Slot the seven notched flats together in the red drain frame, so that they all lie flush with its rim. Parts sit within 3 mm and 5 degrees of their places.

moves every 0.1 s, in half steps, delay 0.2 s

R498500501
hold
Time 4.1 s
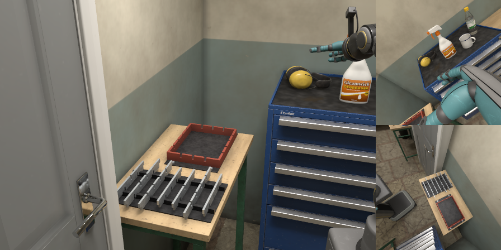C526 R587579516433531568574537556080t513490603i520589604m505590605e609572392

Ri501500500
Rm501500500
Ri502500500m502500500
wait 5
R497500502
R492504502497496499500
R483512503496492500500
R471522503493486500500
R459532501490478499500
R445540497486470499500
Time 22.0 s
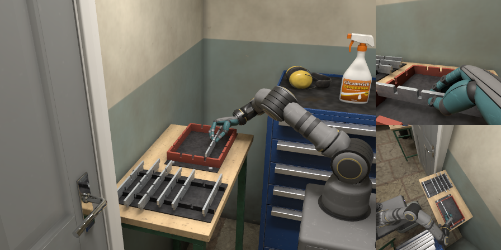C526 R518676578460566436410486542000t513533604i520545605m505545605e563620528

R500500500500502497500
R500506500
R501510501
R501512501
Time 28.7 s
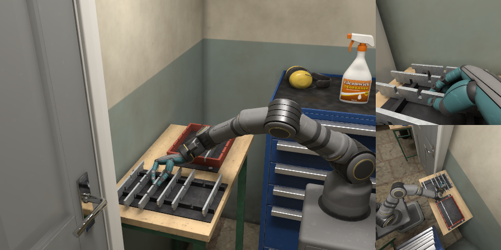C526 R468679514466565432409494540000t513533604i521545605m505545605e556614488

R503456506
R508430523e518474502
R519414548e520472512
R532428581
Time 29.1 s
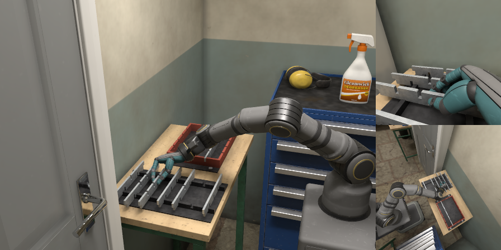C526 R468676514466565432409494541000t513533604i521545605m505545605e558612488

R544454608
R551478626i494479489m498480487
R555492634e488522573
R555496636e486530578
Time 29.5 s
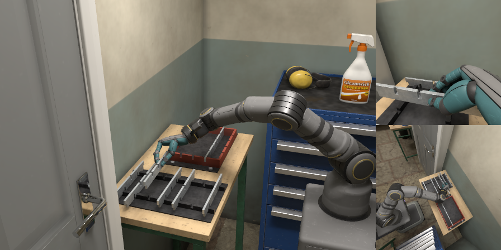C526 R473665527466565432409494540000t513533604i521545605m505545605e559610495

R555498636
R555498636
R556500635
R556502635
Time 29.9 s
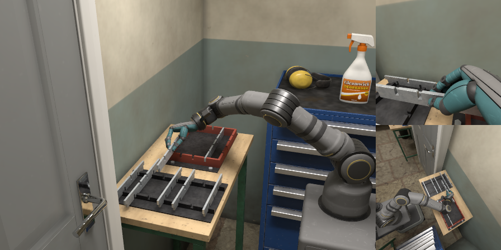C526 R482665549466565432409494540000t512533604i520545605m505545605e557615508

R556504635e514556603
R554508629
R551516621
R540524592
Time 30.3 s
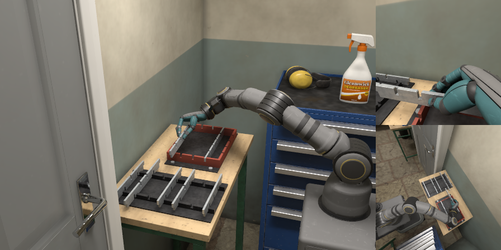C526 R490665571466565432409494540000t512533604i520545605m505545605e559623525

R528530563
R514522531
R505512514
hold
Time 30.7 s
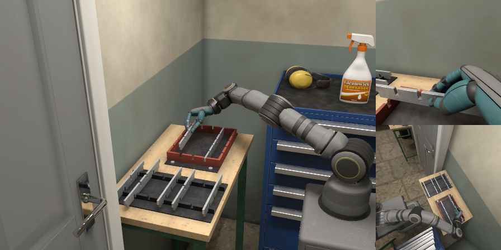C526 R496669586466565432409494540000t512533604i520545605m505545605e564631537

hold
hold
hold
hold
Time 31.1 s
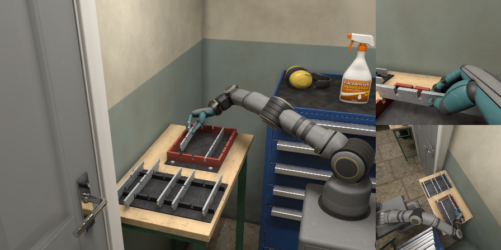C526 R497671587466565432409494540000t512533604i520545605m505545605e564632537

hold
R500496497
hold
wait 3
R503502500499502501500
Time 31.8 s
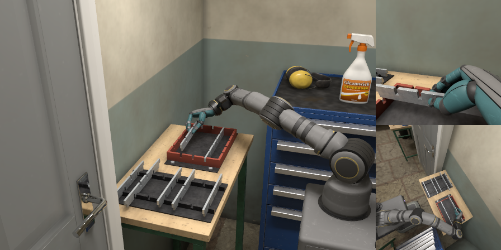C526 R497670586466565432409494540000t512533604i520545605m505545605e564632537

R504508499499506504500
R504514499
R503518497
R501520499
R501520499
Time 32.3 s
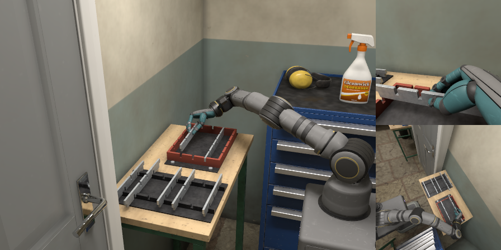C526 R497672586463564433410493543000t512533604i520545605m505545605e563631536

R500514500
Rt507537476i495479488
hold
hold
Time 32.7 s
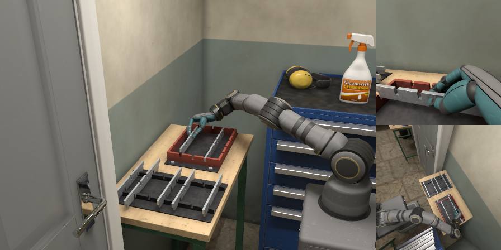C526 R497675586463564433410493543000t512533604i520545605m505545605e563632536

hold
R503500500
R503502500
R503506500
R500510500
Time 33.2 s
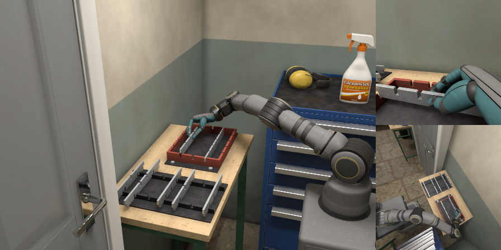C526 R497676586463564433410493543000t512533604i520545605m505545605e563632536

R500512500
R500512500
R500512500
R500512500
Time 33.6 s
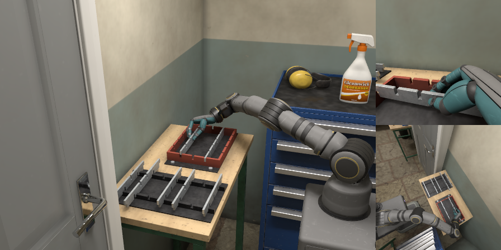C526 R497678586463564433410493543000t512533604i520545605m505545605e563633536

R500510500
R500508500
R503506500
hold
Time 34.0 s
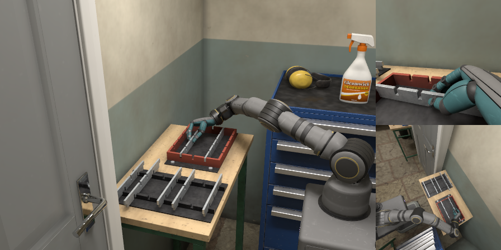C526 R497680586463564433410493543000t512533604i520545605m505545605e563634536

hold
R500500500
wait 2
R500498500t506531483i496483491m498484490
Rt502513495i499493497m499493496
Rt500499500i500501500m500501500
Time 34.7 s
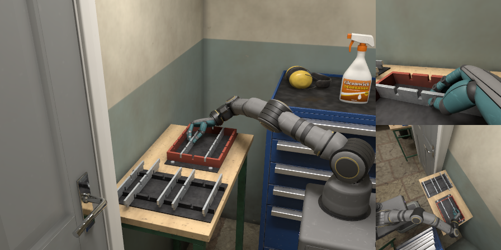C526 R497680586463564433410493543000t513532604i520545605m506545605e563634537

R501494499t500499500
R501480499t500499500i499502500m500502500
R501462496t500499500i499502500m500502500e497484489
R497436480t500496499i500505499m500505499e493462473
R495422458501500499500t500494500i500507499m500506499e486442449
